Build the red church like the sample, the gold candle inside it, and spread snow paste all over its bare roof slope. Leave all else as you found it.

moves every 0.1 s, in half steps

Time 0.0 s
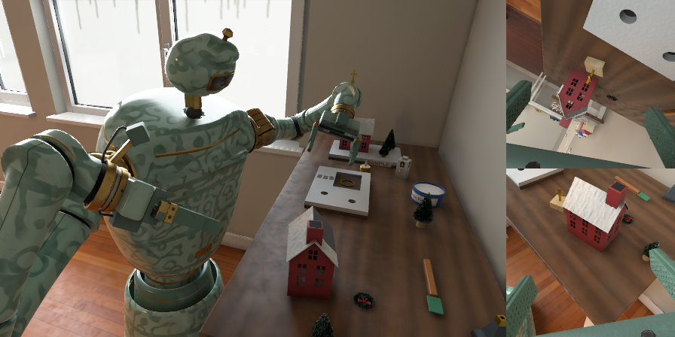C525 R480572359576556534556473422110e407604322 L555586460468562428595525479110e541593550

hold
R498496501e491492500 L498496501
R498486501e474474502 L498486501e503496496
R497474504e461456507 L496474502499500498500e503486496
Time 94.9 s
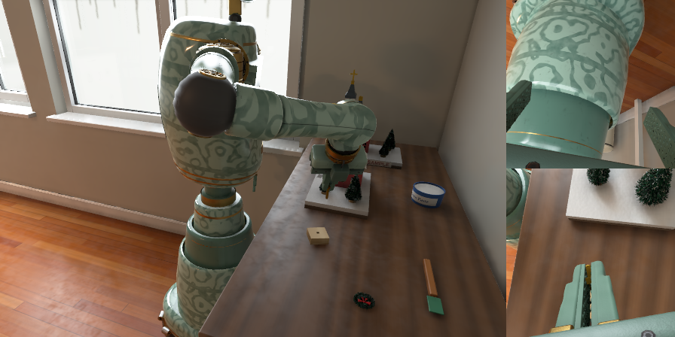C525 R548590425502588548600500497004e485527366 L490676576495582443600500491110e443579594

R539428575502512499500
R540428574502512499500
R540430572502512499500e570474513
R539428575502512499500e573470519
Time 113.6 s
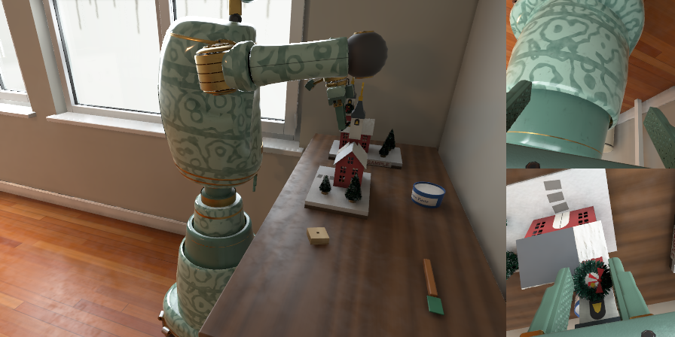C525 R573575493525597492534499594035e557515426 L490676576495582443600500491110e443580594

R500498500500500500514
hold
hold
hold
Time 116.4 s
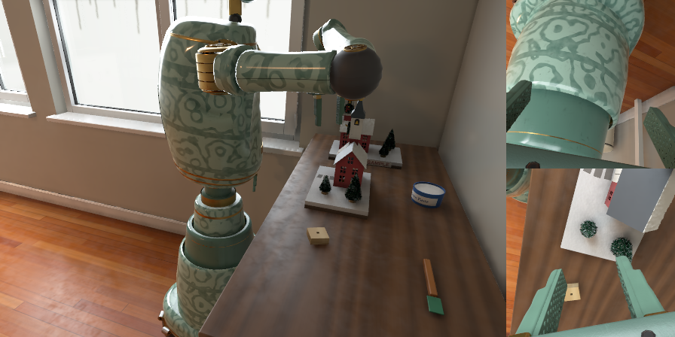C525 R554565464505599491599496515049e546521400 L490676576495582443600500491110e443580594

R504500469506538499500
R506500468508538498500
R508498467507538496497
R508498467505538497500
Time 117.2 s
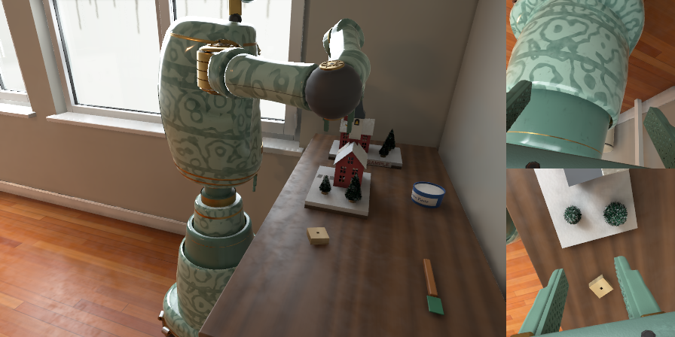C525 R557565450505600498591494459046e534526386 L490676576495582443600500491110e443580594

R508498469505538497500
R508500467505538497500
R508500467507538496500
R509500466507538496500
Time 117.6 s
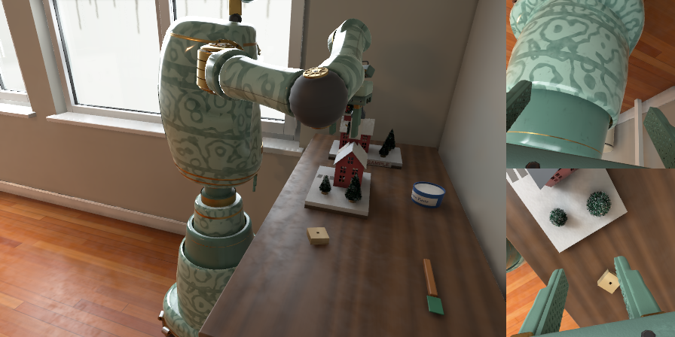C525 R559565443507600501576495436046e527528380 L490676576495582443600500491110e443580594

R508498467505538497500
R508498469506538499500
R508500469506538499500
R509500466505538497500
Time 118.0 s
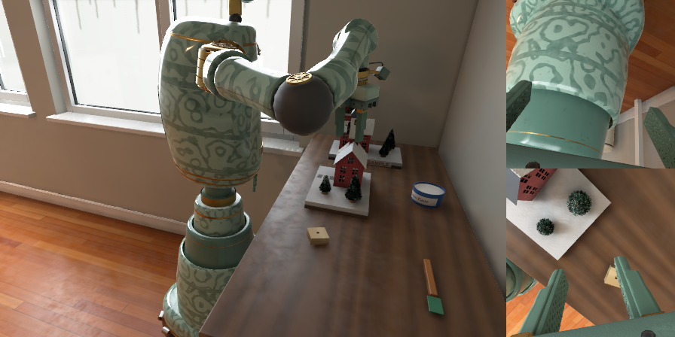C525 R560565436509600503556498417046e520530376 L490676576495582443600500491110e443580594

R509500466505538497497
R509498466504538495500
R509498466502538495500
R508498464499538494500
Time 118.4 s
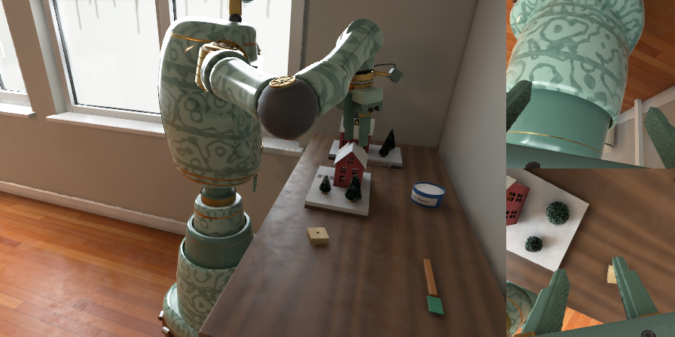C525 R562565429513599503530498405043e514530373 L490676576495582443600500491110e443580594

R510500463496538493500
R510500463496538493500
R508500464496538493500
R508498464497538495500
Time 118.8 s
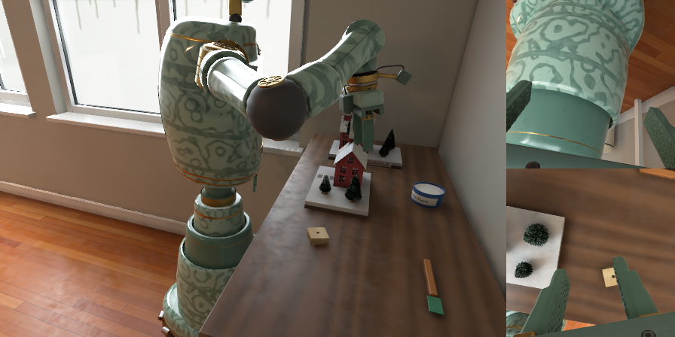C525 R564565422518598497506496400043e509530371 L490676576495582443600500491110e443580594

R508498464497538495500
R510498463496538493500
R510500463496540493500
R508500464498538492500
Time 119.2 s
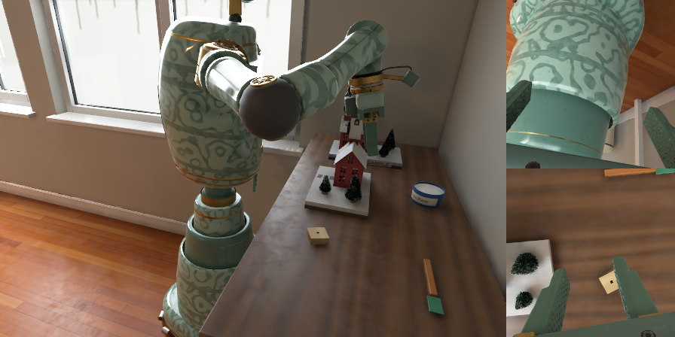C525 R566564413520597489474494403043e507530370 L490676576495582443600500491110e443580594

R508500464498538492500
R508498464496538493500
R508500464497538495500
R509502466497538495500
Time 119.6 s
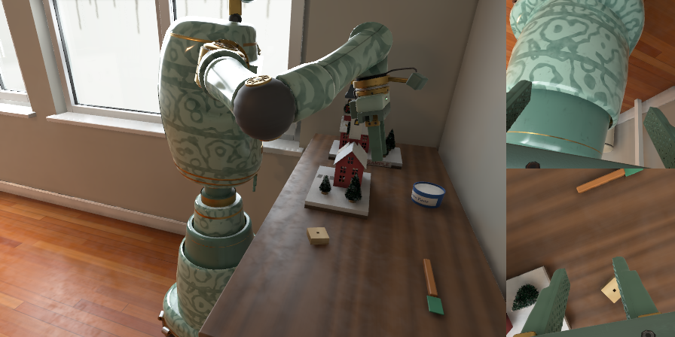C525 R568565405521596481449494414043e505530370 L490676576495582443600500491110e443580594

R508502467497538495500
R508504469498538492500
R508504469498538492500
R508506469496538493500
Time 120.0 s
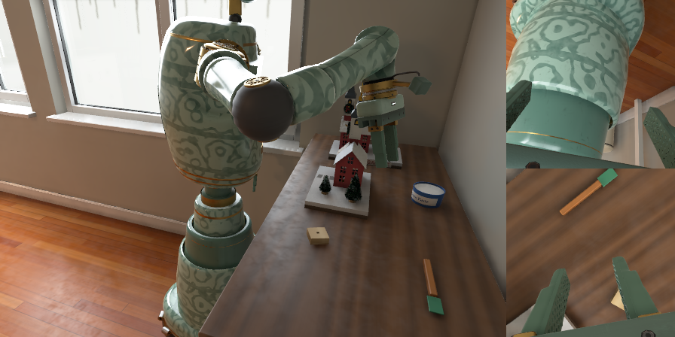C525 R569565399519595474427496432043e504530369 L490676576495582443600500491110e443580594

R509508470497538495500e505490502
R509510473497538495500e502488499
R510510472496538493500e505488502
R513516468496538493500e508494503
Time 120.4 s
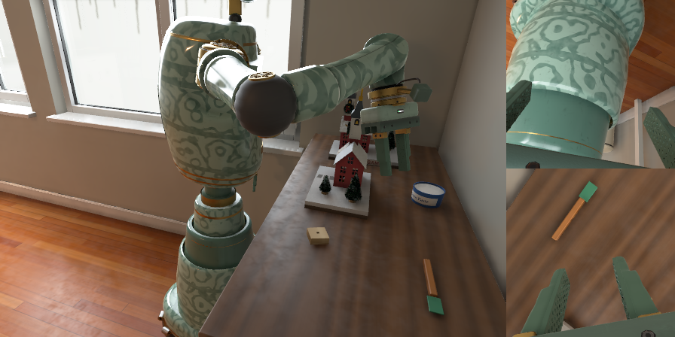C525 R571568392515593467411499455043e505528370 L490676576495582443600500491110e443579594

R517524464495538496500e513498504
R522536459495538498500e519502506
R527546457493538499500e525502509
R531558459493538499500e534504514
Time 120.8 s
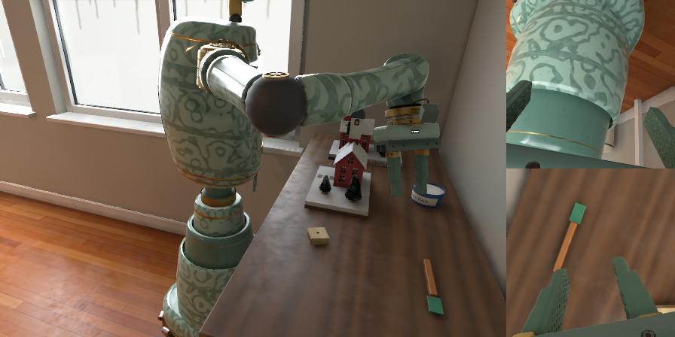C525 R576576384506592460402499482043e509529371 L490676576495582443600500491110e443580594

R532566466493538499500e538506516
R534570469493536499500e541510519
R534572471495536498500e549510524
R534574474495538498500e551512530
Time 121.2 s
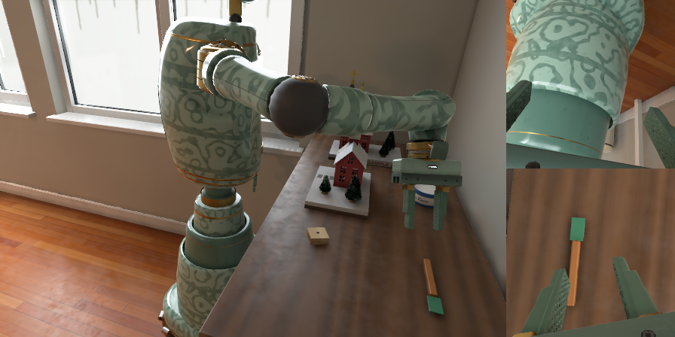C525 R583591376495590456400499509043e518530375 L490676576495582443600500491110e443580594

R532572474493538499500e554514535
R531564477495534498500e552518536
R527556482495528498500
R519538488497518499500
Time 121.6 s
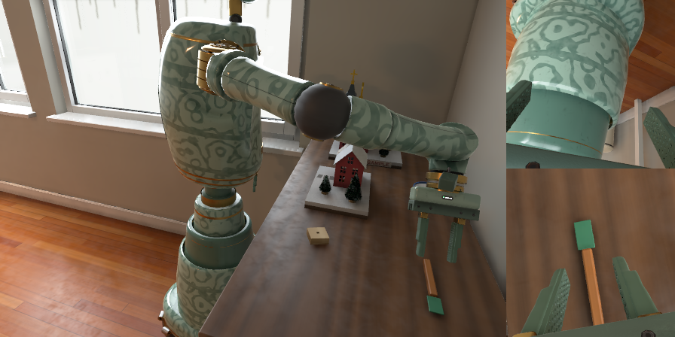C525 R589604372484588455405500532043e529534382 L490676576495582443600500491110e443580594

R510522493499510498500
R504508498
hold
hold
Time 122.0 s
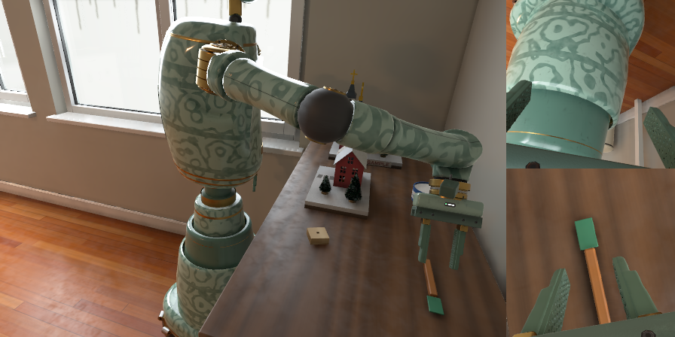C525 R589606371484588455406500535043e531536384 L490676576495582443600500491110e443580594

hold
R499518494
R496538488500500500497
R495548487
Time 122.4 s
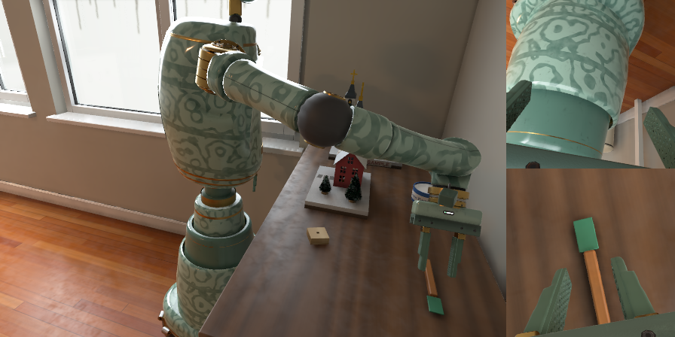C525 R589611369484588455406500534040e531538385 L490676576495582443600500491110e443580594

R496548488500498500497
R497540490
R497532495500500500497
R499518498
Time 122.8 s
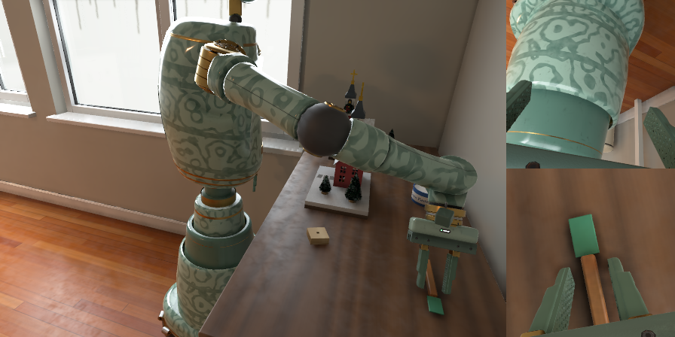C525 R588619368484588455406500534034e531543386 L490676576495582443600500491110e443580594

R500506500500500500497
hold
R500498500500500500497
R500498500500500500469
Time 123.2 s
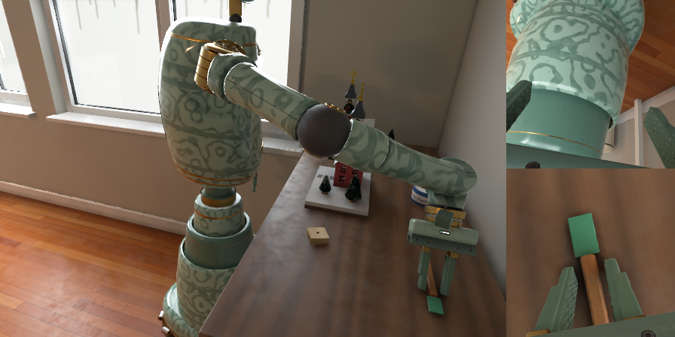C525 R589619368484588455406500534015e532543387 L490676576495582443600500491110e443580594

hold
hold
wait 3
R501476502
R502450508502498499500
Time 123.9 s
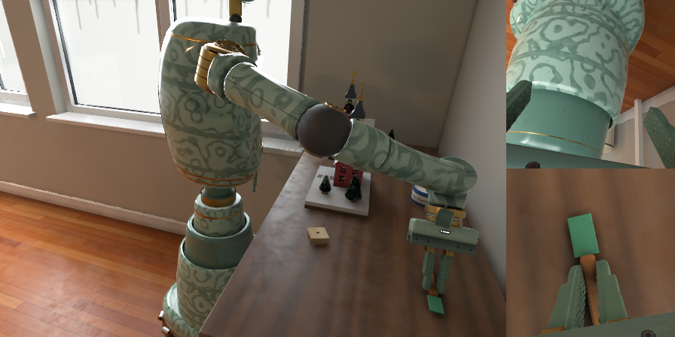C525 R589618368484588455406500534013e532542386 L490676576495582443600500491110e443580594

R509434527504488498500
R517432550504476500500
R523438569506470499500
R527442578507466501500
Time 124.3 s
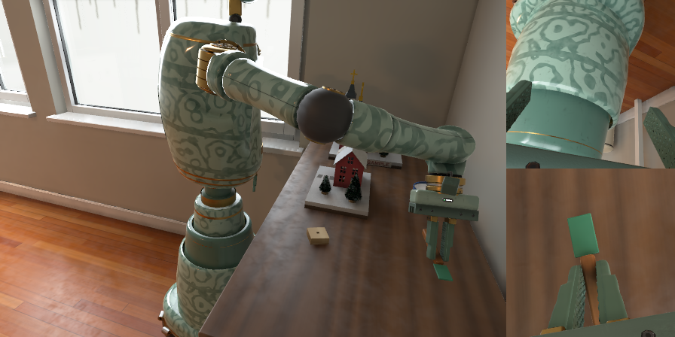C525 R592604377491589456402500520013e531535384 L490676576495582443600500491110e443580594

R529448582509464500500
R528454585509464500500
R528464585509464500500
R528470585507462501500
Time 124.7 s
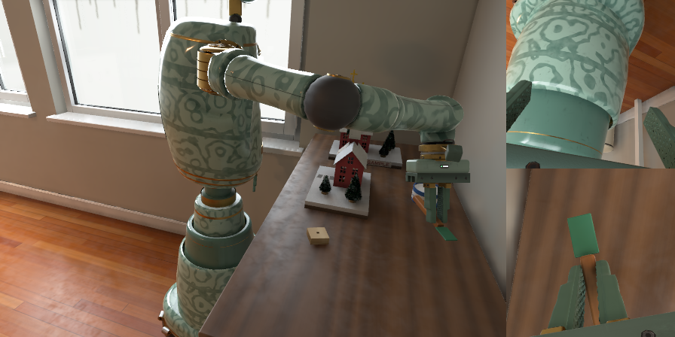C525 R599595394502592460400500494013e534530386 L490676576495582443600500491110e443580594

R528480585507462501500
R526488581508464503500
R526494581508464503500
R525496584508464503500
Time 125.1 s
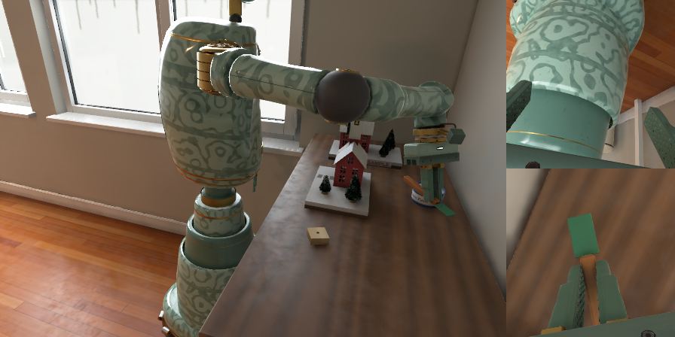C525 R605592412510594467405499468013e539529392 L490676576495582443600500491110e443580594

R526500585508462503500
R525504584508464503500
R525508584508464503500
R525510584508464503500
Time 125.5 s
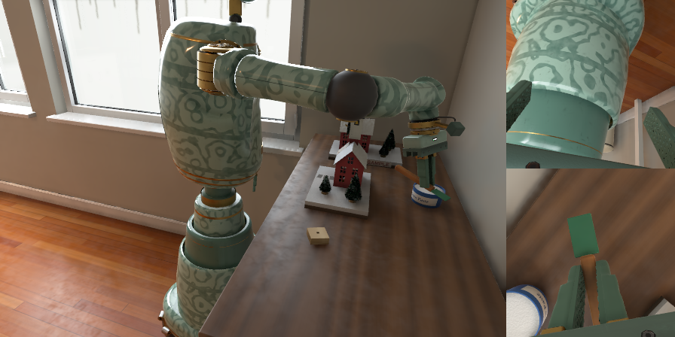C525 R610593427516595474415500447013e546531399 L490676576495582443600500491110e443580594

R525512584506462503500
R524514585505464506500
R524518585505464506500
R524522585507464505500
